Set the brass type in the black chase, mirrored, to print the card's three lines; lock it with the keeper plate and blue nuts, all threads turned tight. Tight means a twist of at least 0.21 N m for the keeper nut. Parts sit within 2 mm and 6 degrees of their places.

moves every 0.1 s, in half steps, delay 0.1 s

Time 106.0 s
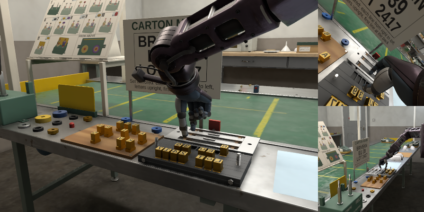C514 R510547388503600498551500586018t513518604i512560605m505536562r492533555l482533550e542477325

R405500548e459496609
R403500547500498500500e447476617
R403498547500498500500e435456618
R405498548
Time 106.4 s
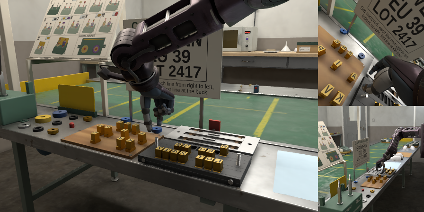C514 R493548397502600498551500586018t513518604i512560605m505536562r492534555l482533550e535476342

R405498548l501500500
R405500546500500502500
R409500546
R423508538
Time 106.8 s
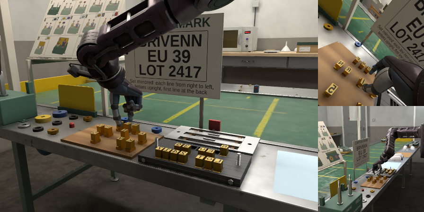C514 R472548408501600498551501586018t513518604i512560605m505536562r492534555l482533550e517475364

R443516527
R470512513
hold
R498500500
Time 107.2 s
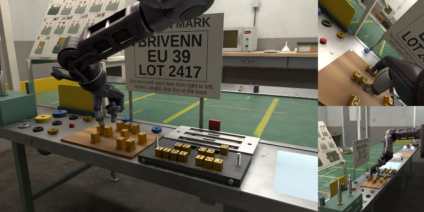C514 R464550411501600498551501586018t513518604i512560605m505536562r492534555l482533550e510478369

hold
hold
R498518500t500505500i500494500e492496506
R498534498e486496510
R498528498i500494500e488500508
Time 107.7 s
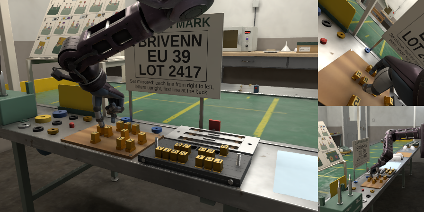C514 R464552411501600498551501586014t513520604i512558606m505536562r492534555l482533550e508478370

Rt500504500i501494500e494498504
Rt500504500i501494500
Rt500504500i501494500
R498500500t500504500i500495500
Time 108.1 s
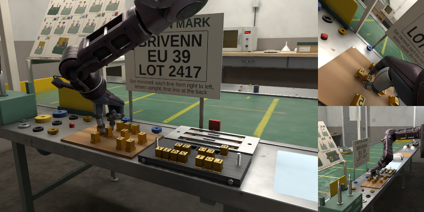C514 R464555411501600498551501586007t513525605i513552606m505536562r492534555l482533550e507478370

Rt500503499i500495498
Rt501507498i501492497m500500498r500500498l500500498
Ri501493497m500500497
Rt501510498i501492498r500500497
R498498500m500500497l500500498
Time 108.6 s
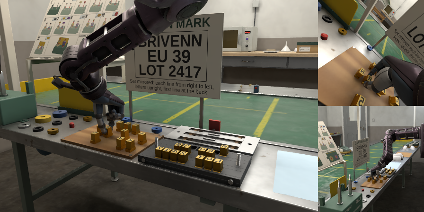C514 R464555411501600498551501586005t513525605i513550605m505537560r492534554l482533548e507478370

R498486500t500508498m500500497r500500498e496480504
R498472500e496456506
R498458498i502491497m500500497r500500498l500501498
R502452496e498442500
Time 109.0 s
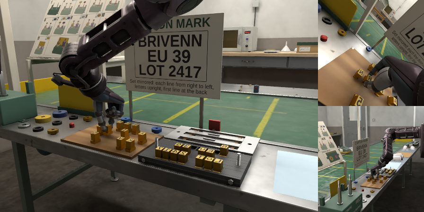C514 R464551411501600498551501586005t512526605i513550606m505537557r492534552l482533547e507472371

R524460487498500498500e506438492
R547476475494500496500t501509498r500501499l500501499
R573488462490500494500
R591496454490500494500
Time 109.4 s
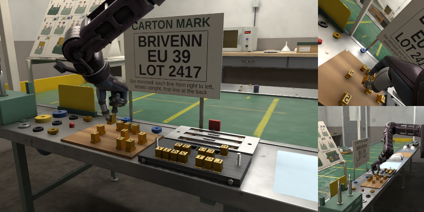C514 R471545408503600496551502586005t512525605i514549606m505537555r492534550l482534545e512462367

R601498451490500492500
R599500451488500492500
R599498451488500492500
R597500449488500492500
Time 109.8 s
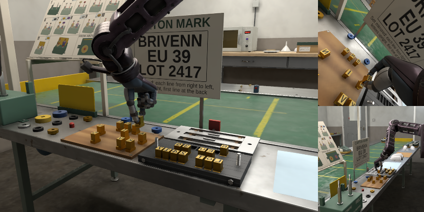C514 R492545398508599489551506586005t512525605i514550606m505537555r492535550l482535545e525458354

R597500449488500492500e556492423
R597498451488500492500e558508413
R597498451488498492500t502509498i500492498r499501499e557524403
R593502452490500492500e549532403
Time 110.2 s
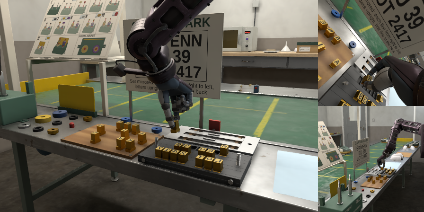C514 R510544389513598482551509586005t512525605i514550606m505537555r492535550l482535545e534458342

R579510460492500494500e536534417
R557514471494500494500e521530445
R530512485496500496500e511518470
hold
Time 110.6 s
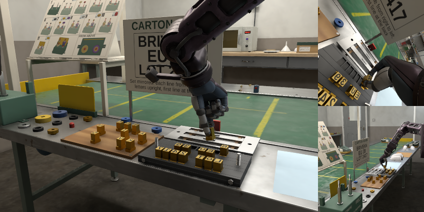C514 R528547379517595476551513585005t513526605i513550606m505537555r491535549l482535545e542465324

hold
hold
hold
R498514500498498498500
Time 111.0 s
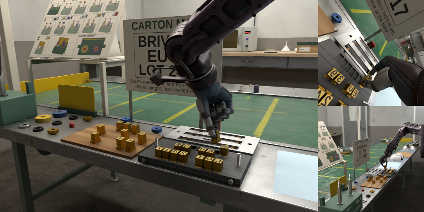C514 R528547379517595475551513585005t513526605i513550606m505537555r491535549l482535545e542465324

R498530502496496496500
R498530502
R498520502
R498508502
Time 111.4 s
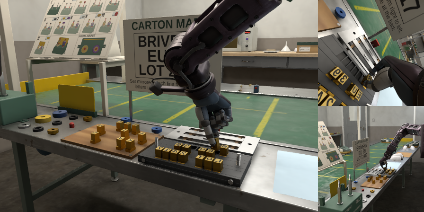C514 R528552380520595474550513586005t513526605i513550606m505537555r491535549l482535545e542468327

R496504504502500500500
R498502500514500508500e511520464
R502504492526500517500
R506508486533500523500
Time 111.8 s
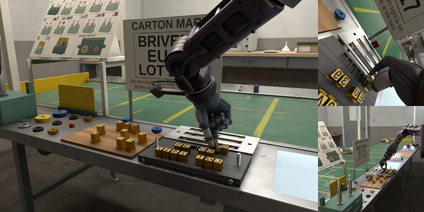C514 R528553380514597482549509587005t513526605i513550606m505537555r491535549l482535545e543471320

R506510486531500523500e511556398
R504506492522500515500e506546422
Rt500508498i502491497e501522464
hold
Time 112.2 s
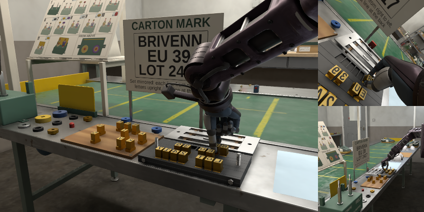C514 R529555378504600498549500587005t513526605i513550606m505537555r491535549l482535545e545478307

hold
R498500500
Rt500504499i500496499
R498498500t501500500i499500500
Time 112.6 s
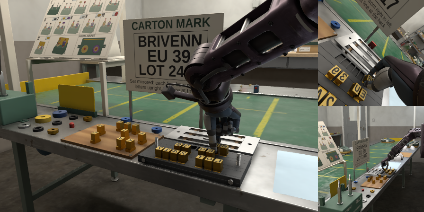C514 R529555379504600497549500587005t513526605i514550606m505537555r491535549l482535545e545478307

Rt500498500i500502500
R498496500t500496500i500504500
R498490500t500490499i500512499m500500502r500500501l500500501
R498480500t499492499i499510499r500500503
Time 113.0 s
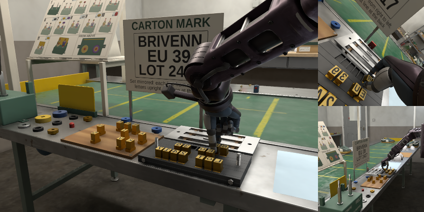C514 R529554379503600497549501587012t513521605i513555606m505537556r491535549l482535545e545478306

R498472500t499497499i499506499r500499505l501498503
R498468500m500500505l501498503
R484472508t500502500r500499503l500500502
R463482519m500500504l500500501
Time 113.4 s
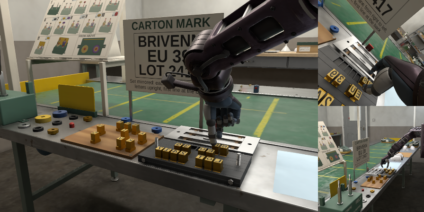C514 R528548379504600498549500587018t512518604i512561605m505536560r491534554l482533548e545476305

R435492532i500499500r500500501l500500501
R413498542500502502500r500500501l501499502
R401500547e481512602
R399500549e471512609
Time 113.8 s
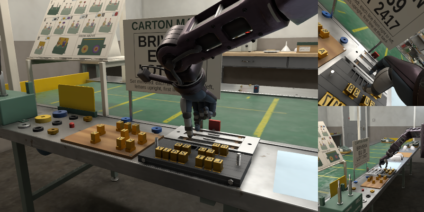C514 R512547387503600497550501587017t513519604i513560605m505536562r491534555l482533550e543478321

R397500549e461504615
R397500549502500502500e449488619
R397498549e435470622
R399498549e423456620
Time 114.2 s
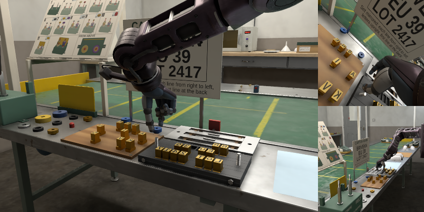C514 R492548397502600498550501587017t513519604i513560605m505536562r491534555l482533550e533476346

R409504544e415458606
R427514534500502502500e422468582
R453514521e445482551
R480508507500500500500
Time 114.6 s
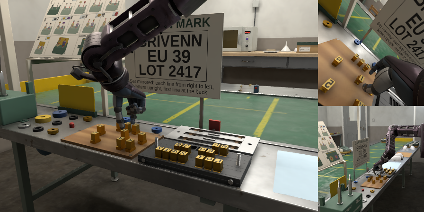C514 R477550404501600498551501586017t513519604i513560605m505536562r491534555l482533550e518469363

hold
R500498500
hold
R498502500t500504500i500496500
R498518498
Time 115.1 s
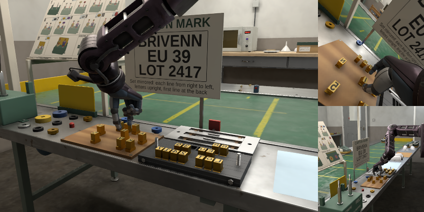C514 R476550405501600498550501586017t513519604i513560605m505536562r491534555l482533550e517469364

R498534498t500504500i500495500
R496528498t500504500i500495500
R498512500i500495500
Rt500503500i501495500
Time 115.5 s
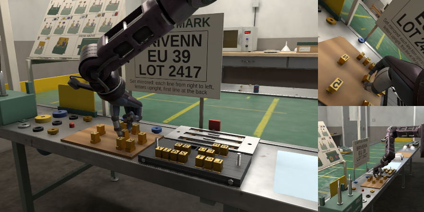C514 R476555404501600498550501587009t513524604i513554605m505536562r491534555l482533550e516473364

Rt500503500i501495500
Rt500504500i501495500
Rt500502499i500497499
Rt501506498i501494497m500500498r500500498l500501498
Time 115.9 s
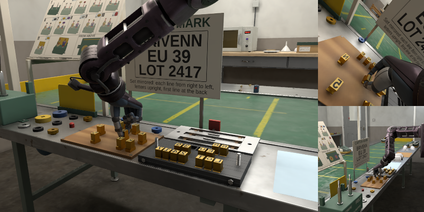C514 R476555404501600498550501587006t513525605i513551606m505537562r491534555l482533550e516473364

Rm500500497l500500498
Rt501508498i501493498r500500497
R498496500m500500497l501500498
R496484500m500500497r500500498
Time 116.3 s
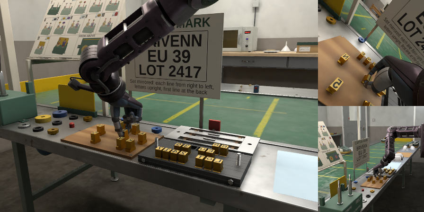C514 R476555404501600498550501587005t513526604i514550605m506537559r491534553l482533548e516473364

R498472500r500500498l501501498
R498458500e498456500
R502452496m500500498r500500498l500500498e494438500
R518460488496500498500e504444490
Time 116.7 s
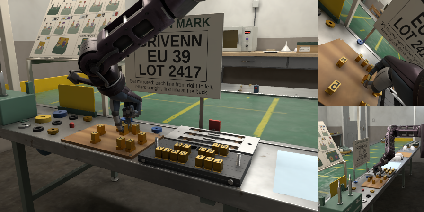C514 R476550405501600498550501586005t513526604i513550605m506537557r492534551l483534546e516468364

R541476479494500496500e523464475
R567490468490500494500e543476457
R581496460488500492500e553486445
R589498458486500490500
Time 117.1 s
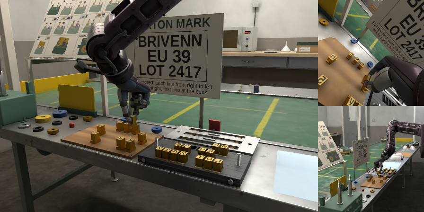C514 R486544400504600494550503586005t513526604i513550605m506537555r492534550l482533545e523459356

R589500458486500490500
R587500458486500490500
R587498456486500490500e548506427
R589498456486500490500e550516419
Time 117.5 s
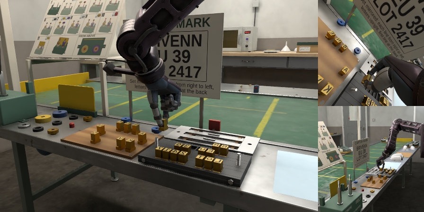C514 R505544391511598484550508586005t513526604i513550605m506537555r492534550l482533545e533457343

R585502458488500492500e546524417
R571508466490500492500e532524437
R551516475492500494500e519522458
R526512489e509514480
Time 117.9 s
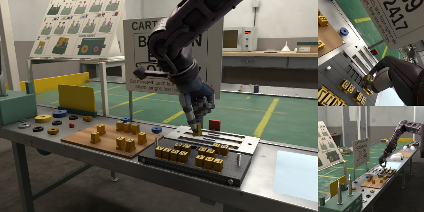C514 R522546383516596477551512585005t513526604i513550605m506537555r492534550l482533545e540462330

R506504496498500498500e504506492
R498498500
hold
hold
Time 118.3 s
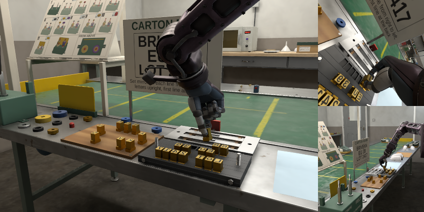C514 R524547382517595475551513585005t513526604i513550605m506537555r492534550l482533545e541463329

R498516502500500496500
R498530502498502494500
R498530500
R498518500
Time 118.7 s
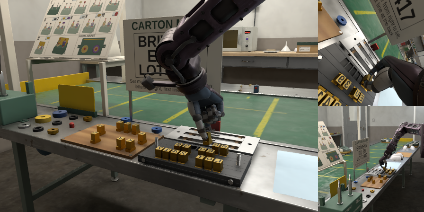C514 R524551382520595474552512585005t513526604i513550605m506537555r492534550l482533545e540466332

R498508504
R496504506504500502500
R498504500514500510500e515524460
R502506490526500519500e528542419
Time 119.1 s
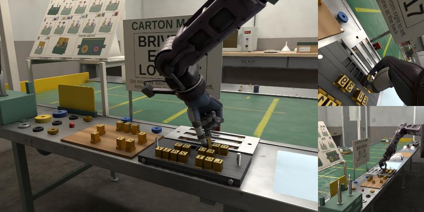C514 R524553383518595476552511585005t513526604i513550605m506537555r492534550l482533545e541468330

R506508486531498523500r500501499l500501500
R508508486531500521500e517552402
R504504492522500513500e508542430
hold
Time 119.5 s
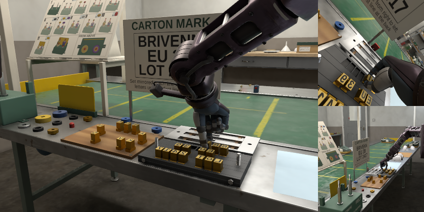C514 R525555381504600495551502586005t513526604i513550605m506537555r492535549l482534545e545478312

hold
hold
hold
R498498500t500503499i500496499
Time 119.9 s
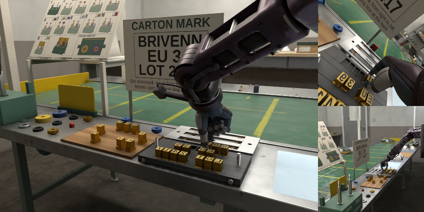C514 R525555381503600498551500586005t513526604i513550605m506537555r492535549l482534545e545478312

Rt499500500i500499500
R498496502t500498500i500502500
R498494500t500496500i500504500
R498486500t501493500i500509500m500500502r500500502l500500501
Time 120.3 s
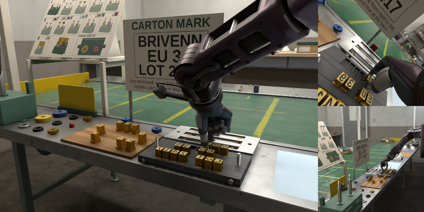C514 R525555381503600498551500586008t513524604i513552606m506537555r492535549l482534545e545478311

R498476500t500494500l500499502
R498468500t500497500l501498503
R494468500m500500505r500500502
R470476505l501499502
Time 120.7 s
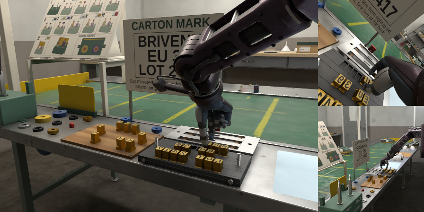C514 R525550381503600498551500586017t513518604i513560606m506537557r492535551l482533547e545475310

R440488512m500500504r500500502
R412496518500500502500l500500501
R391498521m500500501r500500502l500500501e480514592
R381500523500498502500e469506611
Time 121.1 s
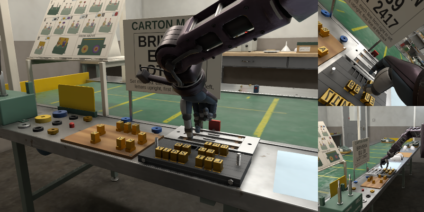C514 R512547383503600498551501586017t513519604i513560606m506537562r492535553l482532548e543477322

R379500523l500500501e455492627
R379500523500498502500r500500501e436468638
R385500523l500501501
R406508518r500499501
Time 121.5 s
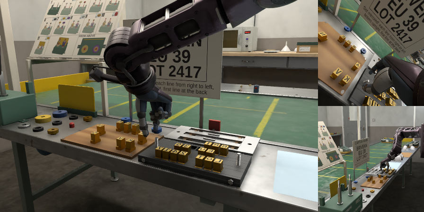C514 R488548388502600498550501587017t513519604i513560606m506537562r492535555l482532549e530473350

R430516512e426470586
R464512505e453476549
R486504502e482490518
R498500500e496500502
